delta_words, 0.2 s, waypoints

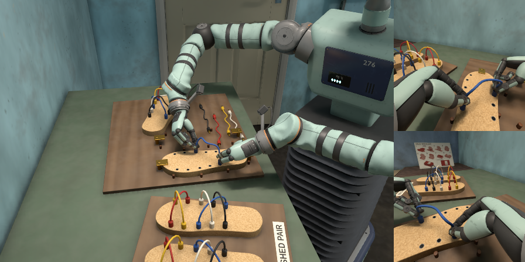R -9 577 779, 59 70 -40, -56 1 -83, 0, tips 13 32 105, 15 40 104, 5 38 53. L 65 567 722, -56 65 52, 69 2 72, 0, tips 13 -32 105, 14 -44 106, 5 -37 58. Base. Camera 632, 0 56 83, 100 0 0

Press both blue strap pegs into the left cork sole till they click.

R down 10 tipaway 1t503529485i505478486m500500500 L down 12 near 3 tipaway 0t503468483i506530482m500500497 B500500500
